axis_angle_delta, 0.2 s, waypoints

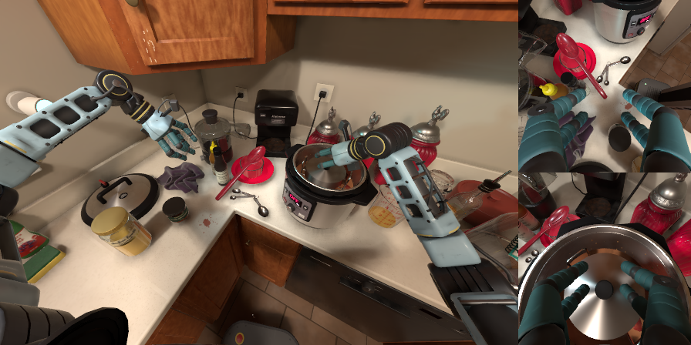R 620 -136 235, 57 31 -76, 47 -88 -1, 43, tips 19 -30 131, 19 30 131, -19 30 131, -19 -30 131. L 535 316 288, 19 -51 -84, -95 -33 -1, 48, tips 18 32 131, 19 -33 131, -19 -32 131, -19 32 131. Base. Head 10 45. Camera 135 15 623, 69 12 -71, 17 -98 0

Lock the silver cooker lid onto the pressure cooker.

right position: -0.1 0.1 1.6; rotation: 0.17 -0.98 0.04 0.1; gripper: 4.3; thumb: 0.0 0.0 0.0; index: 0.0 0.0 0.0; middle: 0.0 0.0 0.0; ring: 0.0 0.0 0.0
left position: 0.3 5.0 -0.9; rotation: 0.62 0.06 0.78 9.6; gripper: 4.1; thumb: 0.0 -0.5 -0.1; index: 0.0 0.7 -0.1; middle: 0.0 0.7 -0.1; ring: 0.0 -0.7 -0.1
base: 0.0 0.0 0.0
head: -0.1 0.0
